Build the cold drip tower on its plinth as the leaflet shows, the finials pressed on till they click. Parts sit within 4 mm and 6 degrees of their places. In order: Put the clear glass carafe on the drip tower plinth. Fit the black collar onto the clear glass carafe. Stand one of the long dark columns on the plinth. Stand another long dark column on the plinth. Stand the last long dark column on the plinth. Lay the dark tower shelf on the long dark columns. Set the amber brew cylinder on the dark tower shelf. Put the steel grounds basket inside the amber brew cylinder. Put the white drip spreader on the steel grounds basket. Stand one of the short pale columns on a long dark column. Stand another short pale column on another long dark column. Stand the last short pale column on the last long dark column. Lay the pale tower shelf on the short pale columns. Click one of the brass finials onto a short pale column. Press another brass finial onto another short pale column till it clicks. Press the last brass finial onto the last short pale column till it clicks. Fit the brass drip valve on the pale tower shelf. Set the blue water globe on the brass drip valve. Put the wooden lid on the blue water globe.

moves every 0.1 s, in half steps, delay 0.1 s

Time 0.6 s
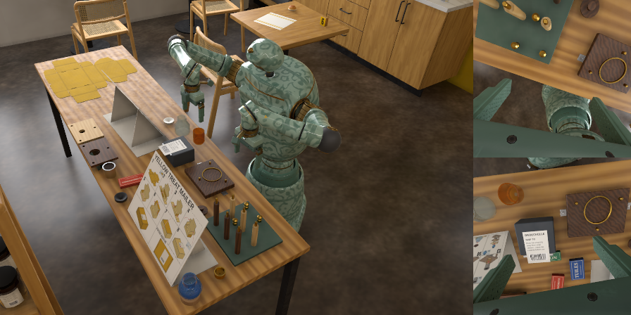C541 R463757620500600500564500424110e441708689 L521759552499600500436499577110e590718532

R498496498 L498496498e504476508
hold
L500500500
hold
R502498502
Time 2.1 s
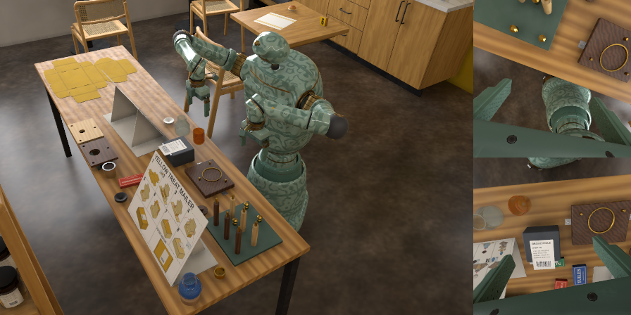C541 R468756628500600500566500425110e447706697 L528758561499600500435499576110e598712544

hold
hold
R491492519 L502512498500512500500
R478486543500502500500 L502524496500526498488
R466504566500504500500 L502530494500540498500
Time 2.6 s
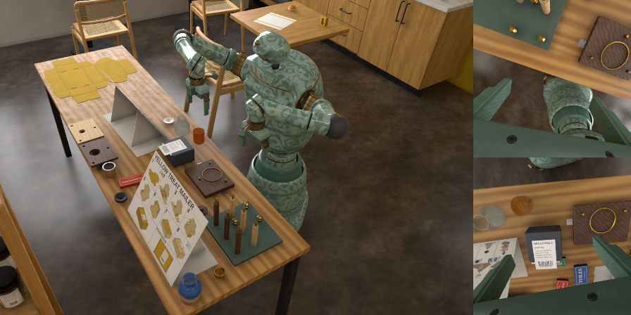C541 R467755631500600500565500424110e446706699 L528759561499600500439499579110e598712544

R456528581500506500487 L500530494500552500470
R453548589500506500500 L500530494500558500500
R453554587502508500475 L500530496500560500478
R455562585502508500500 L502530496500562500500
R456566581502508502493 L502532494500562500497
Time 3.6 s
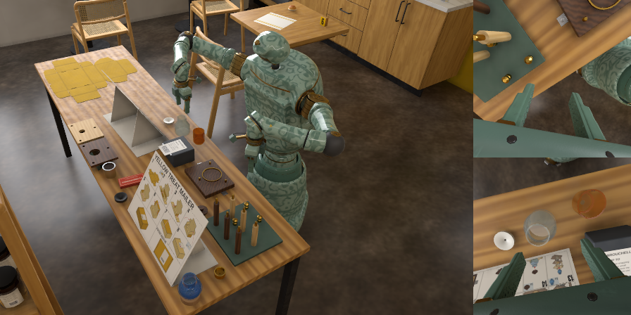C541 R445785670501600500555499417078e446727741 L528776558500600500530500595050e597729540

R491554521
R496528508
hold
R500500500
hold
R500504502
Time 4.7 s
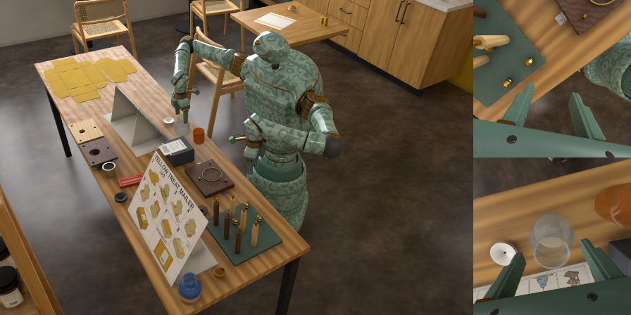C541 R443803675500600501554501416078e448735746 L528777558500600500533500594050e597730539

hold
hold
R502498500498500500464
hold
hold
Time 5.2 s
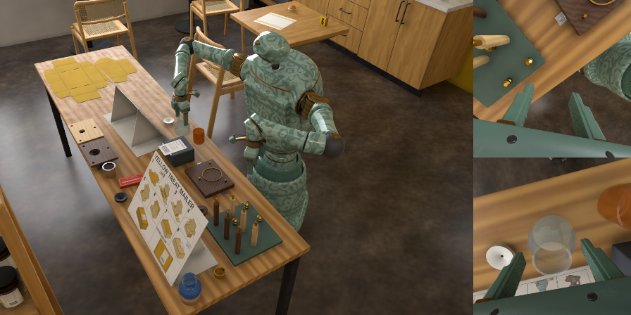C541 R443806675500600500554500416078e447736746 L528777558500600500533500594050e597730539

hold
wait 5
R500498500500500500493
R500498500500500500504
hold
hold
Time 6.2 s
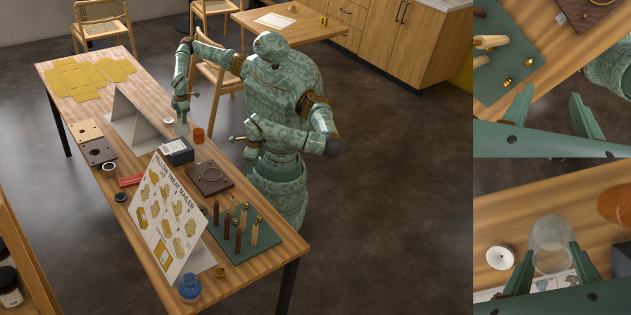C541 R443806675500600500554500416048e447736746 L528777558500600500533500594050e597730539

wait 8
R502468498500502500500
R506438494500504500500e500476496
R515414477500512500500
R522406459500522500500
R529414442500532500500
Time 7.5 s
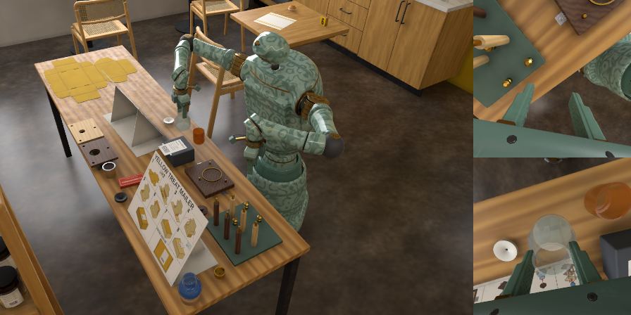C541 R445793672500600500549500413048e447732745 L528777558500600500533500594050e597731539

R534432432500538500500
R538450426500540500500
R540462424500540500500
R540472422498540500500
R540478420498540500500
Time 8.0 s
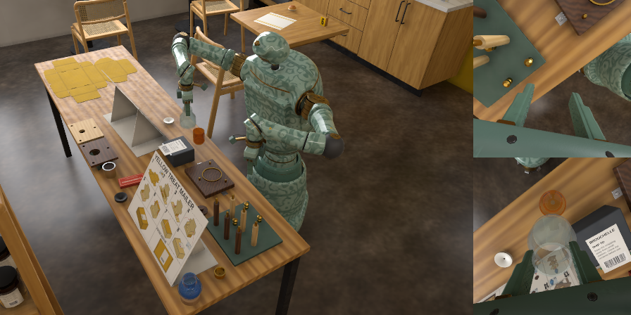C541 R454778654500600501516501401048e442722727 L528777558500600500533500594050e597731539

R542486420498540500500
R541490418498540500500
R541494418498540500500
R541498418498540500500
R541504418498540500500
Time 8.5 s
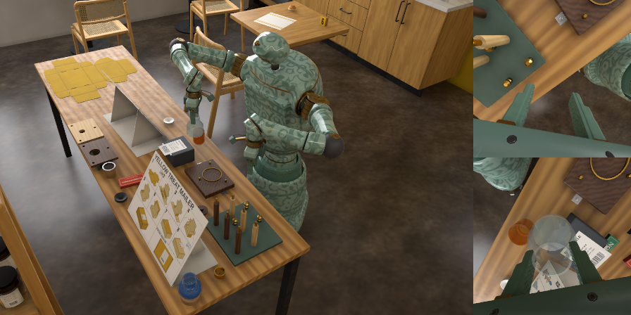C541 R464775632500600500480500402048e441719703 L528777558500600500533500594050e597731539

R539506418498542500500
R539510418498542500500
R539514418498540500500
R541520416498540500500
R541526414498540500500
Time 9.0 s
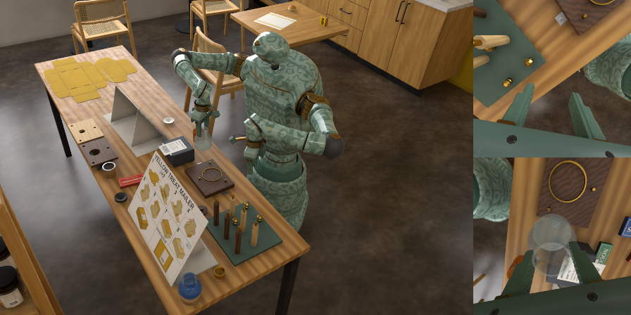C541 R475778611500600500446500416048e446721679 L528777558500600500533500594050e597731539

R541538412498534500500
R539548416498528500500
R528552436498518500500
R518548463
R505530486
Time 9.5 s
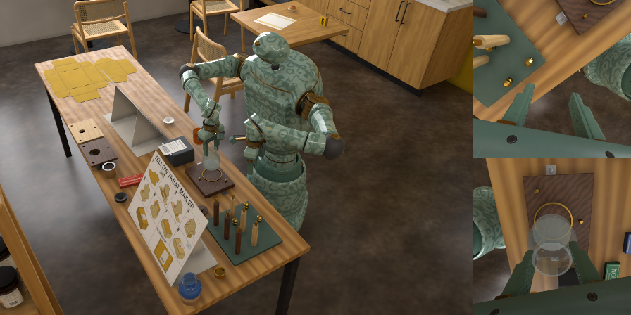C541 R485789591501600500427501432048e456728659 L528777558500600500533500594050e597731539

R500510496
hold
hold
R500522498
R500542498
R500546498
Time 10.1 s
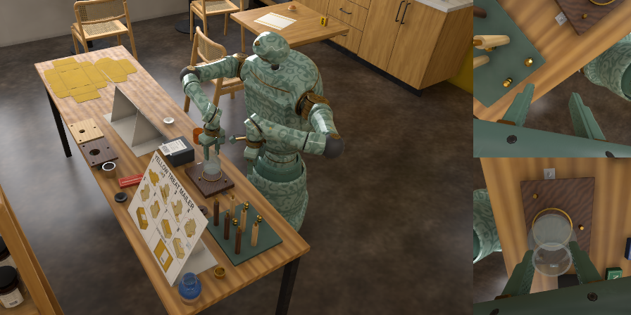C541 R485793590500600499427500432048e458732657 L528777558500600500533500594050e597731539

R500534500
R500518502
hold
hold
hold
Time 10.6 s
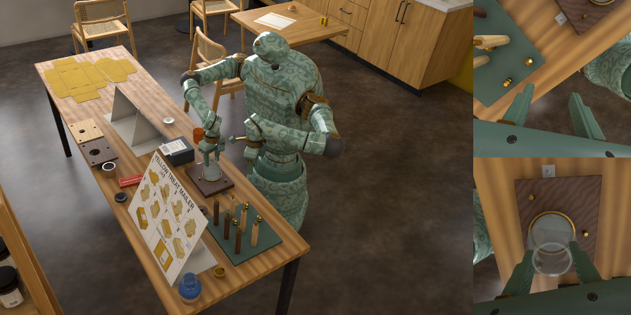C541 R485800589500600499427500432048e458736656 L528777558500600500533500594050e597731539

R500502500500502500522
hold
hold
hold
hold
hold
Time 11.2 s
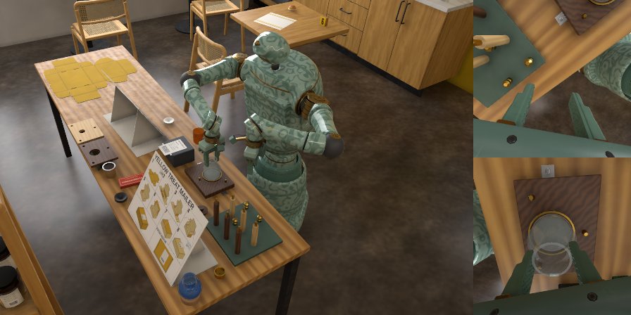C541 R485800589500600500426500433053e458736656 L528777558500600500533500594050e597731539

hold
hold
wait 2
R500476502
R500450502502500502500
R502424502
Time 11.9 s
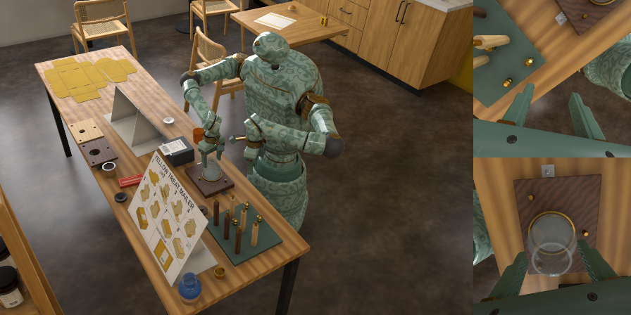C541 R485799589501600500426500433070e458735656 L528777558500600500533500594050e597731539

R502414502
R502422500
R502440500
R502466502
hold
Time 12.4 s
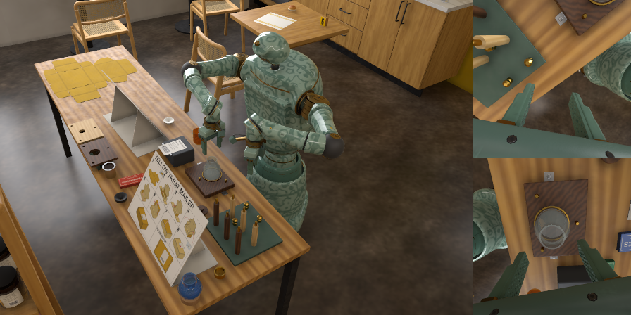C541 R485781589500600500426500433070e460723657 L528777558500600500533500594050e597731539

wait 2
R500500500
hold
B501500502
B504499507
B507498512
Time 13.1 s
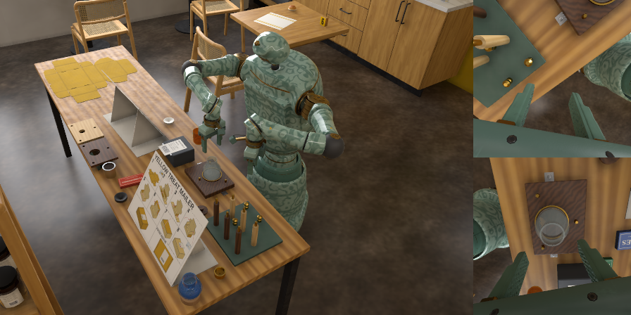C541 R485779589500600500426500432070e460723656 L528777558500600500533500594050e597731539

B510498517
B513498521
B516497525
B518497529
B519497532
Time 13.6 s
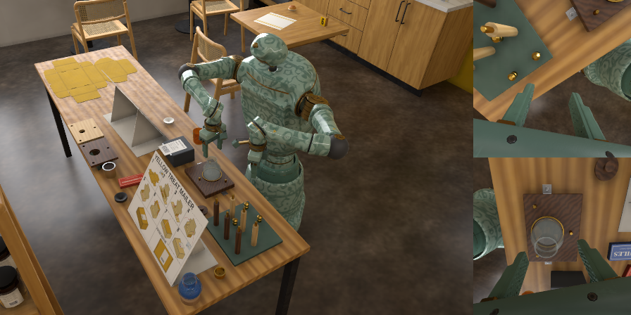C541 R486779581500600500431500428070e457723646 L531777552500600500527500596050e601731538

B520497534
B522496535
B523496537
B523496537
B522496537
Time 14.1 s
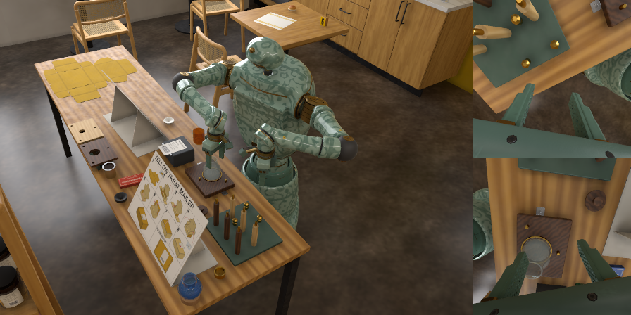C541 R490779564500600500440500420070e453723625 L538777541500600500515500599050e610731536

B521496536
B520497534
B519497531
B517497528
B515497525
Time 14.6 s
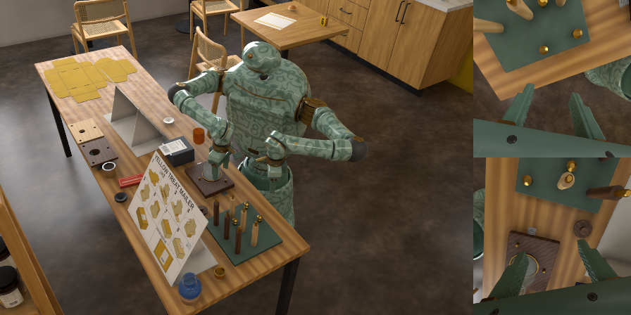C541 R496779548500600500451500413070e451723604 L546777532500600500502500600050e618731536

L500498504 B513498521
B510498516
B507498511
B504499506
hold
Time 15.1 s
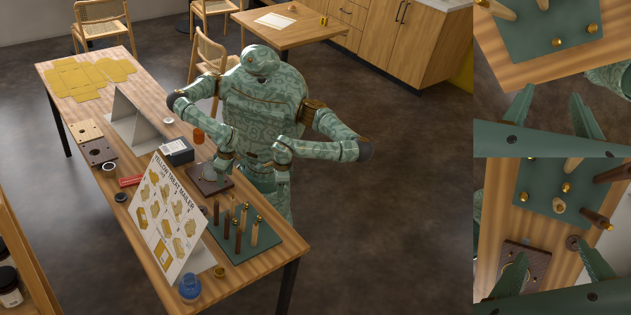C541 R500779540499600500457500410070e451723593 L552777527500600500495500600050e623731536

hold
hold
hold
R489486521
R476474543500502500500
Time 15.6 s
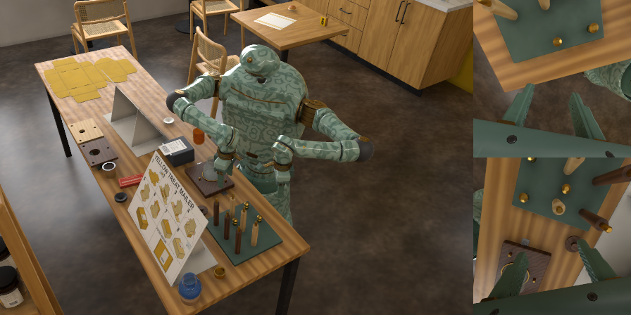C541 R500779539500600500457500410070e451723592 L552777527500600500495500600050e623731536

R458468566498506500500
R444472581500510500500
R433478586500516500500
R425484584502522500500
R418488581502526500500
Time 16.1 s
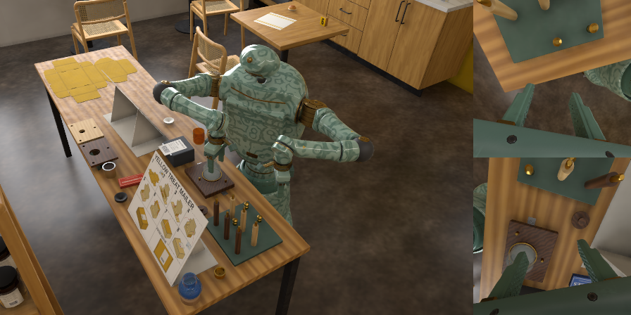C541 R489773556500600499451499413070e435719604 L552777527500600500495500600050e623731536

R414490575502528500503
R407492565502530500500
R403496557502530500505
R397500548502530500500
R392506538502528500507
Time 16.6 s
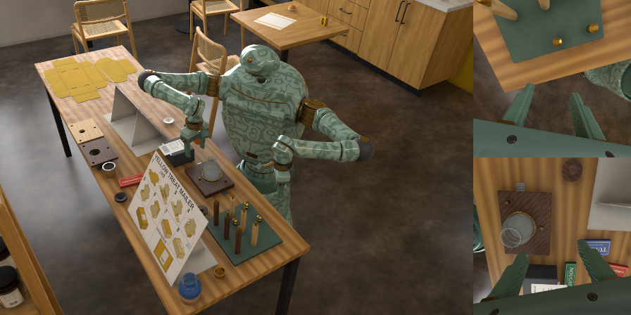C541 R466771573500600499431500427070e417719626 L552777527500600500495500600050e623731536

R389510524500528500500
R389512512500530502500
R388518500500530502500
R389522490500530500504
R393528478500530500500
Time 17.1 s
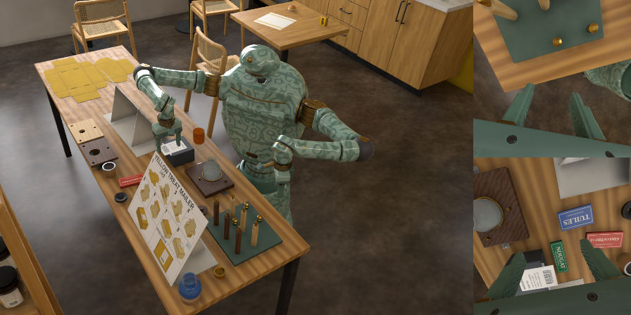C541 R438774579500600500415500447077e409724645 L552777527500600500495500600050e623731536

R396532470500530502500
R400540462500530502500
R405544455500528502500
R411552449500528502500
R417558447500528502500
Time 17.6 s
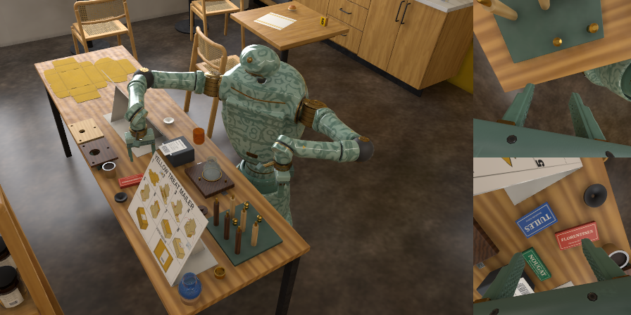C541 R412783571501600500404501471081e408729643 L552777527500600500495500600050e623731536

R425566446498528502500
R433574448498524502500
R447584453498518502500
R460588460498512502500
R474578473498508502500
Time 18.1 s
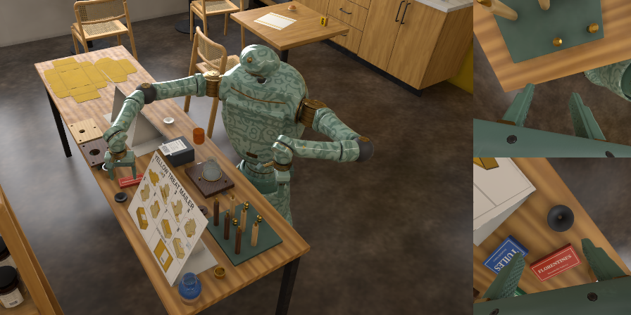C541 R394801558501600501400501493081e413738627 L552777527500600500495500600050e623731536

R487560487
R496534496
hold
R500500500
hold
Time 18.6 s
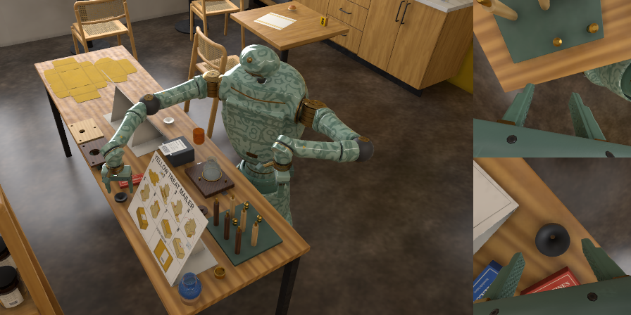C541 R390814554500600500400500496081e417746620 L552777527500600500495500600050e623731536

R500502500
R498516496
R498532492
R498538494
R500534496
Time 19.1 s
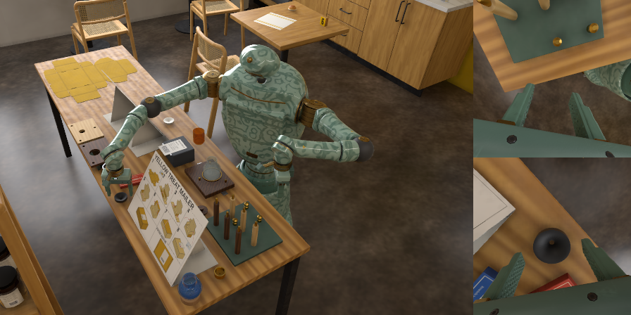C541 R390819553500600500400500496081e418748618 L552777527500600500495500600050e623731536

R500520500
R500506500
hold
R500498500500500500467
hold
